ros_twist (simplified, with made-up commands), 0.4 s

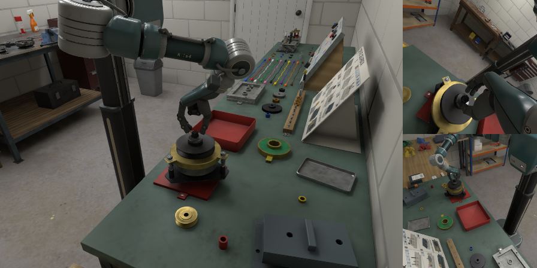R 422 -272 173, 0 0 -100, -100 -3 0, 27, tips 15 26 125, 24 68 125, 6 68 125, -10 41 66, -21 39 59. Base. Camera 713 -849 534, -37 78 -51, 91 42 -2

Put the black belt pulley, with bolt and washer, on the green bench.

twist: {linear: {x: -0.003, y: -0.002, z: 0.025}, angular: {x: 0.00, y: 0.01, z: -1.59}}
gripper: {position: 0.026}
thumb: {thumb_x: 0.000, thumb_y: 0.000, thumb_z: 0.000}
index: {index_x: 0.000, index_y: 0.000, index_z: 0.000}
middle: {middle_x: 0.000, middle_y: 0.000, middle_z: 0.000}
ring: {ring_x: 0.000, ring_y: 0.000, ring_z: 0.000}
little: {little_x: 0.000, little_y: 0.000, little_z: 0.000}
cmd_vel: {linear: {x: 0.000, y: 0.000}, angular: {z: 0.000}}
